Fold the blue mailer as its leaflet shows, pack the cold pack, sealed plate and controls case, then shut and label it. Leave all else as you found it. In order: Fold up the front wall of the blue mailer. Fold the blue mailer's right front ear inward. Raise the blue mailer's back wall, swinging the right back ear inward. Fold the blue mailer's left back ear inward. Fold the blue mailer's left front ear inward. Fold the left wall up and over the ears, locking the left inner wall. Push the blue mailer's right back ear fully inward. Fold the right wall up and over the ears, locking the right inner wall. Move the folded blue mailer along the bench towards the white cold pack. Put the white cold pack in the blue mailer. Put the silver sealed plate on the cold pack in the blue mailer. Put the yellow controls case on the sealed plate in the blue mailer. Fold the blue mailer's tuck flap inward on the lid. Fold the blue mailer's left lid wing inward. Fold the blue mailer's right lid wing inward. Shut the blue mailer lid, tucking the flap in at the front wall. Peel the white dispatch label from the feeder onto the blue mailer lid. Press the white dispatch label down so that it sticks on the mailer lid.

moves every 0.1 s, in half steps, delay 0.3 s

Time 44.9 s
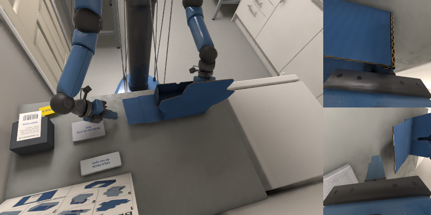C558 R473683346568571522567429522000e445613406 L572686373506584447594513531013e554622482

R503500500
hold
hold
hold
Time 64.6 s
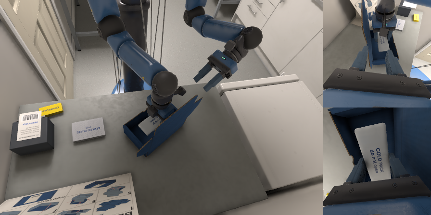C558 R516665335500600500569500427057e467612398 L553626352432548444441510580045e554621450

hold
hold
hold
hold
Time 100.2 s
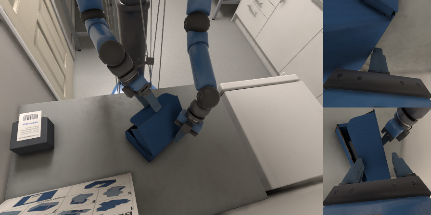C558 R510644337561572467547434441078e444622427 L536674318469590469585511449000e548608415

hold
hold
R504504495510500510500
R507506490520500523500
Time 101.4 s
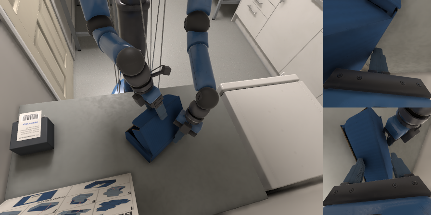C558 R514646333539592489560466428059e456617406 L536675318469590469585512449000e548607414

R496512505494500495500
R494522508488500489500
R492526511487500488500
R489526514488500489500
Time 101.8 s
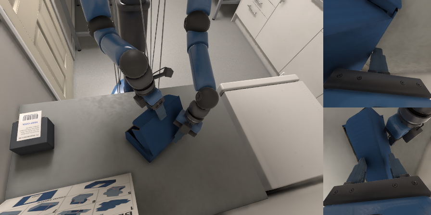C558 R514646333537593491561469427056e457617404 L535675318469590469585512449000e548607414

R489524514
R489524512
R494516505
R499506502
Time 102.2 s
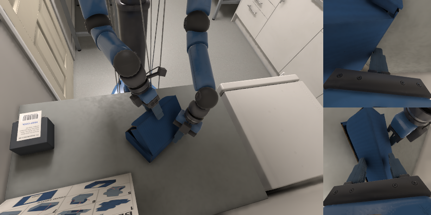C558 R512651335544588484558458430056e452620413 L535675318469590469585511449000e548608415

hold
hold
R506510495500498500500
R510518490498496499500
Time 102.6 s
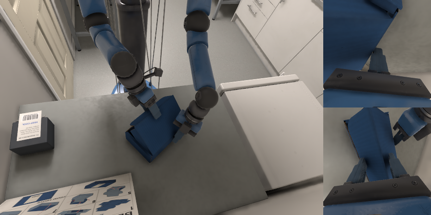C558 R511654337544588483558457430056e450620416 L535675318469590468585511449000e548608415

R507522490
R501524496
R497526500
R495526506500500500497
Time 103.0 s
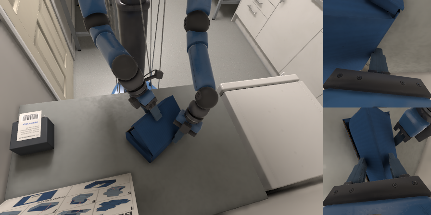C558 R512657335545588483559457432057e450620415 L535675318469590468585511449000e548608415

R494526508
R492524511503500500525
R484516525
R473510540
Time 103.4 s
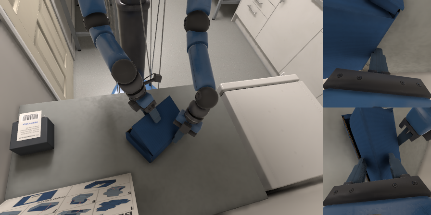C558 R511661336545588483559456432057e450621416 L535675318469590468585511449000e548608415

R469522542
R472536534
R480542523
R489542512
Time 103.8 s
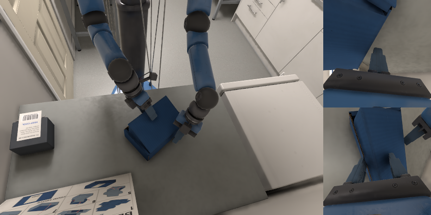C558 R507664341545588484559457431065e447622422 L536675317469590469585511449000e548608415

R495536504
R499526502
R500514500
hold
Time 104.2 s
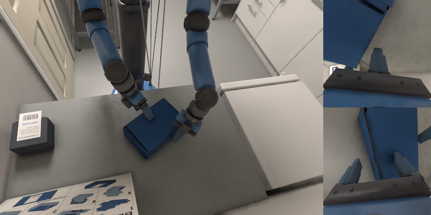C558 R503674346546588484559457431082e444622428 L535675318469590468585511449000e548608415

R499504502
hold
R497498500
R480466500500500500500
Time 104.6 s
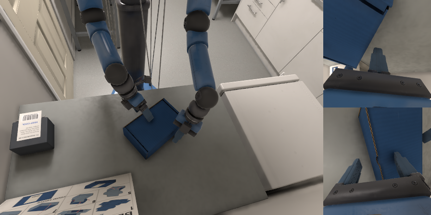C558 R503675346546587483558456432082e444622428 L535675318469590468585511449000e548608415

R458432499500500497460
R432428497497498488460
R411444495491498478460
R396460495488500476500
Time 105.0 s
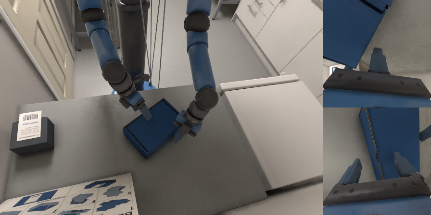C558 R500670345546587483558456432082e443622429 L536675317469590468585511449000e548608415

R389470494486502475500
R388478493484504475460
R386482492483508480468
R385488493480512483500
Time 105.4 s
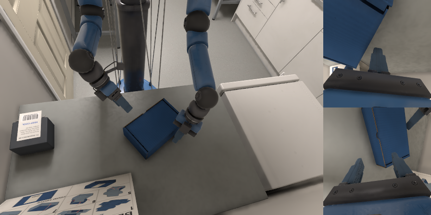C558 R477658344561576477549441436056e442622437 L535675318469590468585511449000e548608415

R384492495478516486500
R380498497477522488500
R380502500476524489500
R379504501473526492500
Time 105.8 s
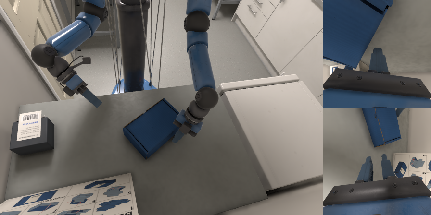C558 R452655343568562461535426443024e445622439 L536675318469590468585511449000e548608415

R376504505472530494500
R377506507470532497500
R377510510468536499500
R378516513467540500500
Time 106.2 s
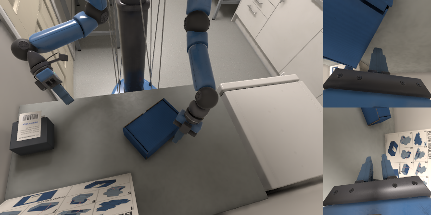C558 R426656343562547437518414453024e446622436 L535675318469590468585511449000e548608415

R381518515469540502500
R401524508475536504500
R428532499480530503500
R462540487484518501500
